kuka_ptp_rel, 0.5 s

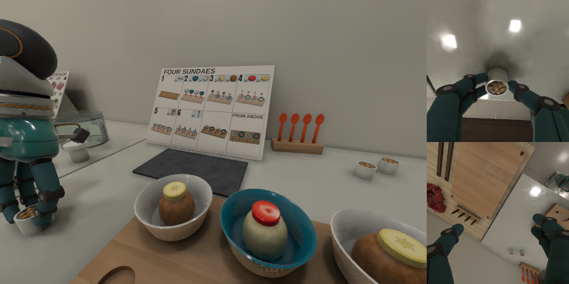R joints 62 135 -38 114 -62 89 70, 271 -503 346, 20 -17 -97, -47 85 -25, 112, tips 0 -65 145, 12 64 147, -12 63 147. L joints 82 93 -96 124 -81 72 -46, 273 356 30, -26 -1 -97, 1 -100 1, 30, tips 0 24 146, 12 -24 147, -12 -23 147. Torso joints 486. Base. Head 19 22. Camera 196 31 221, 88 31 -37, 33 -94 0

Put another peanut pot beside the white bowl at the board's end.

R: GRIP(112.7)
L: PTP_REL {A1 1.35, A2 1.38, A3 1.23, A4 0.74, A5 1.68, A6 2.07, A7 -0.32}
L: GRIP(14.2)
L: SET_thumb({thumb_x 0.0, thumb_y -2.9, thumb_z -2.1})
L: SET_index({index_x 0.0, index_y 2.0, index_z -1.6})
L: SET_middle({middle_x 0.0, middle_y 1.2, middle_z -1.5})
